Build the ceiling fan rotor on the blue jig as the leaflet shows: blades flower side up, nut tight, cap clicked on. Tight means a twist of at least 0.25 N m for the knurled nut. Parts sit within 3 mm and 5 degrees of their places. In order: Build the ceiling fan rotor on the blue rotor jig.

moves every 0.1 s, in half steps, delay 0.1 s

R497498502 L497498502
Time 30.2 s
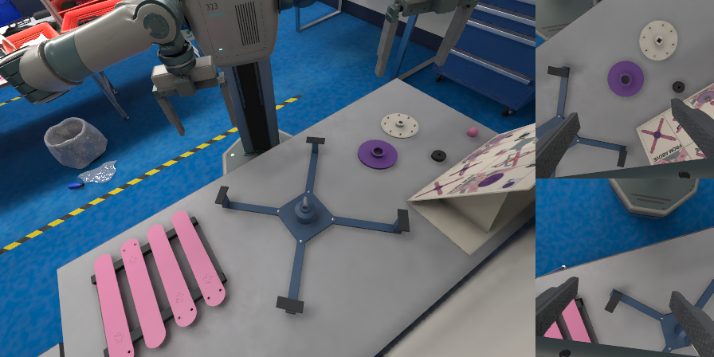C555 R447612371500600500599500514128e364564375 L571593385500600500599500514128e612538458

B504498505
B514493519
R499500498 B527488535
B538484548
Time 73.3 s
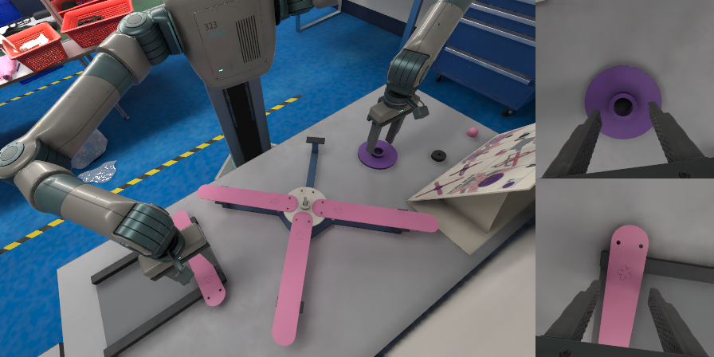C555 R437660293500600500416500446067e362591333 L571661386500600501411500455066e616561450

R501498502
R502496503
hold
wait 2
R501506502
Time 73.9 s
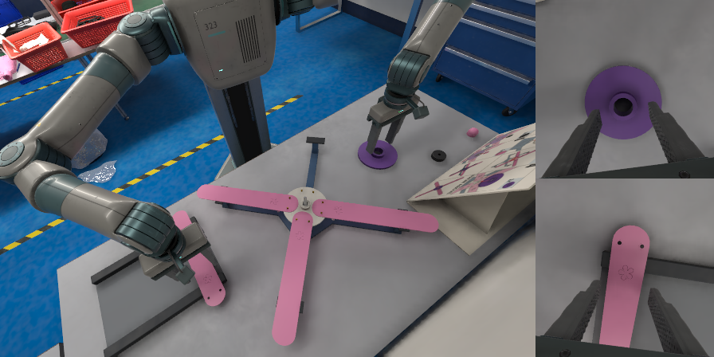C555 R437660293500600500416500446067e362591333 L571661386500600501411500455066e616561450

R501514502500502500500
R499528503
R499536503
R499534503
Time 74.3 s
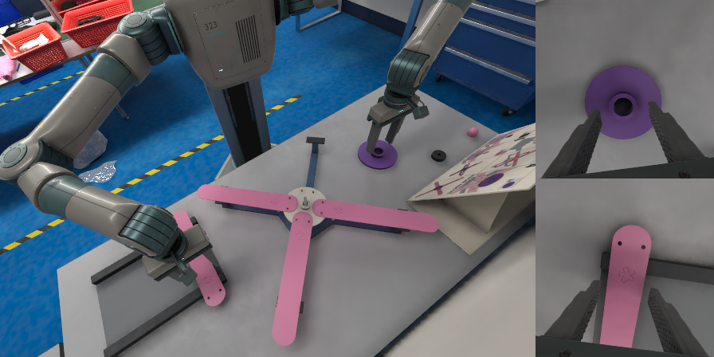C555 R438663293500600500416500446067e362592333 L571661386500600501411500455066e616561450

R499526503500500500500
hold
hold
hold
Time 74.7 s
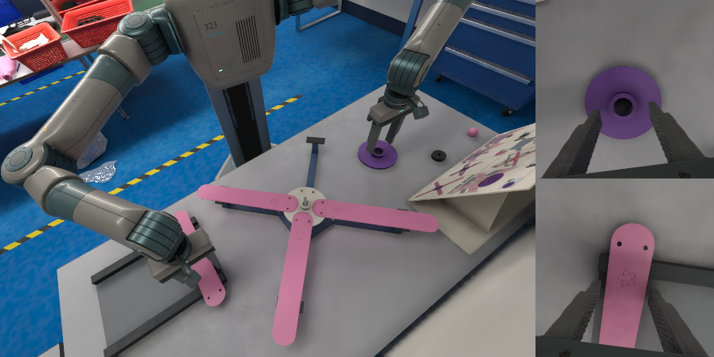C555 R438668293500600500416500446067e362595333 L571661386500600501411500455066e616561450

R499500503500500500460
R498500501500500500460
R498498501500500500460
R500498500500500500490
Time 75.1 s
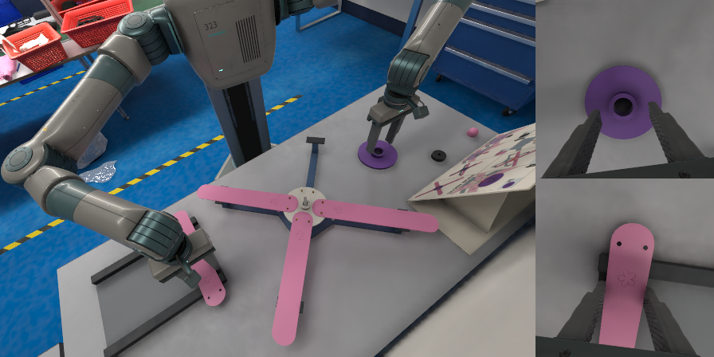C555 R438668293500600500416500446052e362595333 L571661386500600501411500455066e616561450

R501498502500500500490
R499498503500500500490
R499498503
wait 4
R498486501
R499468503
R503438505500502500500
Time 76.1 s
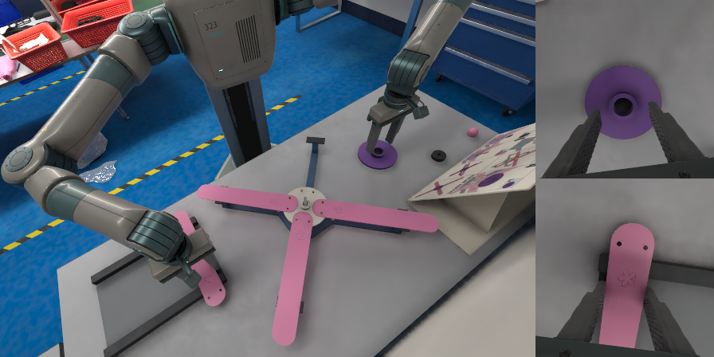C555 R438667293500600500416500446052e362594333 L571661386500600501411500455066e616561450

R513412513500504500500
R539400534500512500500
R568404561500520500500e544460479
R591420582501530502500e562464474
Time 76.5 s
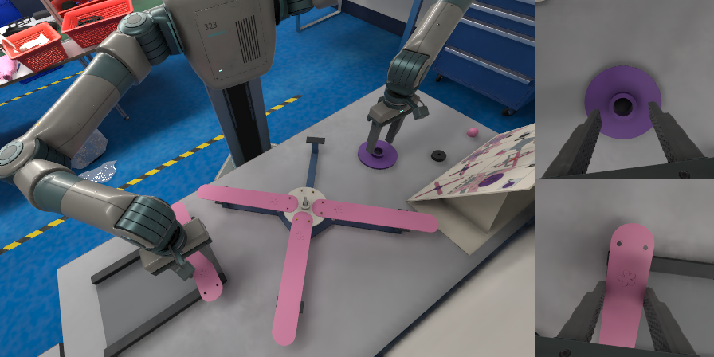C555 R442652296500600500413500450052e365588331 L571661386500600501411500455066e616561450

R607438595501536502500
R613454601502540499500
R615466604502540499500
R616476606502540499500
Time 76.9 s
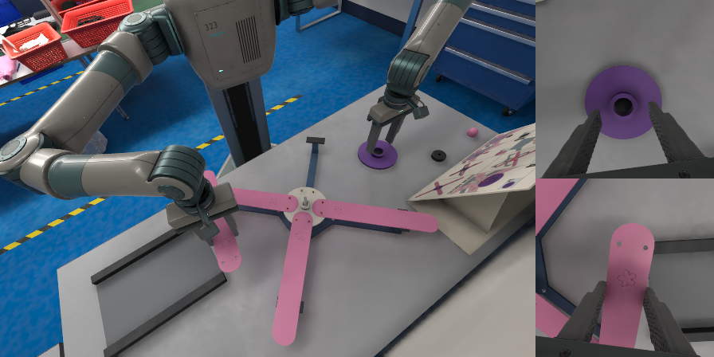C555 R458643310500600500406500467052e375584328 L571661386500600501411500455066e616561451

R617486607500540500500
R619492606500540500500
R619496606500540500500
R619498606502540499500
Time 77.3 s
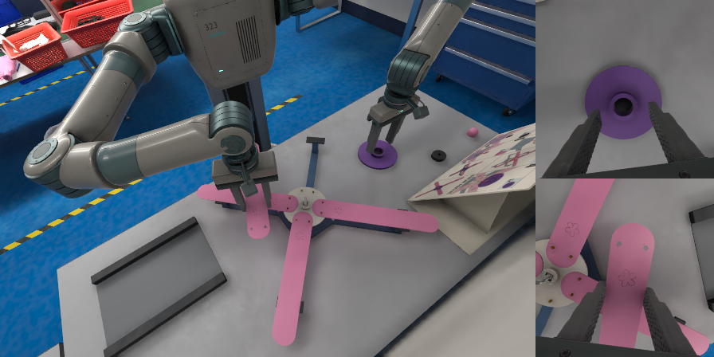C555 R479640329499600500400499491052e395584324 L571661386500600501411500455066e616561450

R617498607502540499500
R616500606501534497500
R611508602499526498500
R589534583499516498500
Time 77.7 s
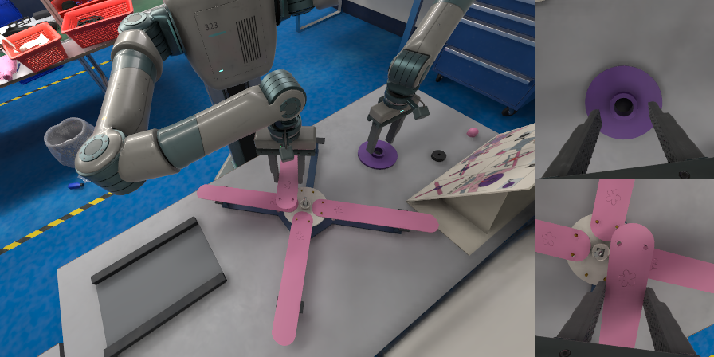C555 R503640349499600500401499517052e425584326 L571661386500600501411500455066e616561450

R563558560
R532562531
R513548513
R502526503
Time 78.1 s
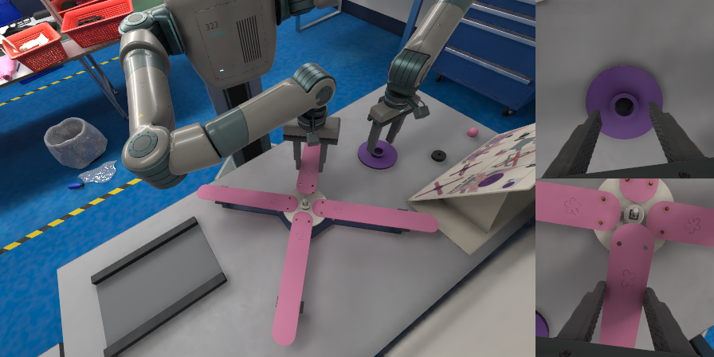C555 R513649359499600499402499522052e435590329 L571661386500600501411500455066e616561450

hold
R497502502
hold
hold
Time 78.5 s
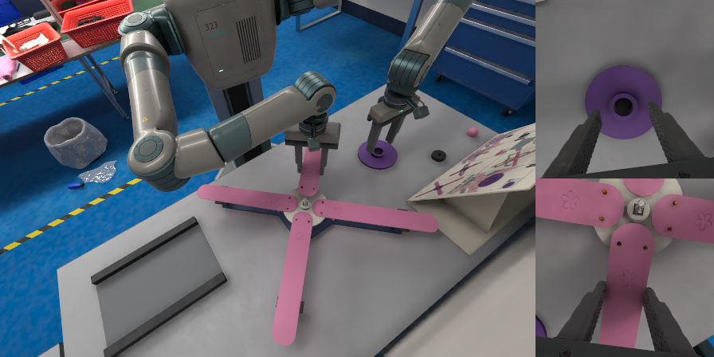C555 R514651359500600500402500522052e435591329 L571661386500600501411500455066e616561450

hold
hold
hold
R496498501
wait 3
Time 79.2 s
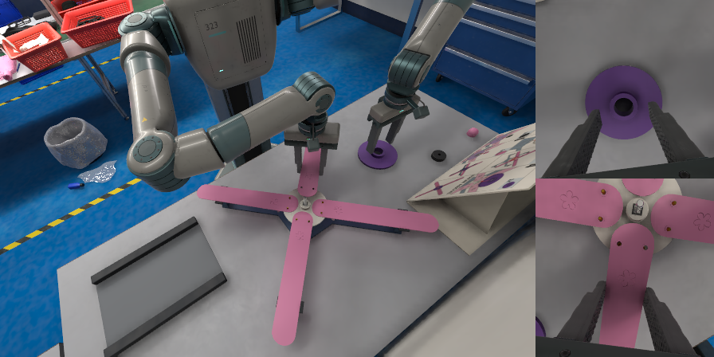C555 R513652359500600500402500522052e434591329 L571661386500600501411500455066e616561450

hold
R498502501
R499508503
R499516503
R498520504
R497520502
